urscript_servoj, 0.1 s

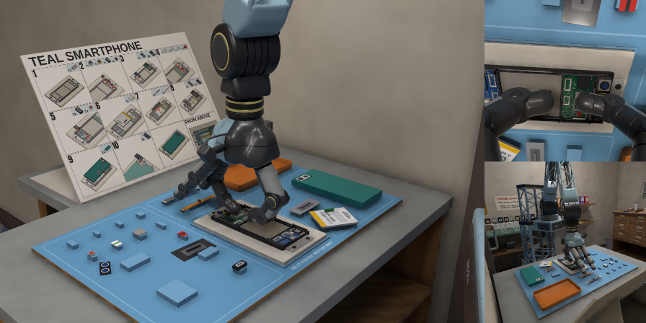R joints 33 32 -4 121 5 26 -20, 503 -322 894, 1 0 -100, 93 -36 0, 22, tips 0 -24 158, 30 125 157, 0 21 160, -30 124 157. Torso joints 527. Camera 226 430 1308, 33 -87 -37, -94 -35 0
servoj([0.5761, 0.5668, -0.0656, 2.1169, 0.0910, 0.4567, -0.3485])
rq_move(219)
set_thumb([0.000, -0.024, 0.158])
set_index([0.030, 0.125, 0.157])
set_middle([0.000, 0.021, 0.160])
set_ring([-0.030, 0.124, 0.157])
set_torso([0.527])

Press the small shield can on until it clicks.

servoj([0.5763, 0.5834, -0.0644, 2.1093, 0.0936, 0.4474, -0.3468])
rq_move(218)
set_thumb([0.000, -0.023, 0.158])
set_ring([-0.030, 0.125, 0.157])
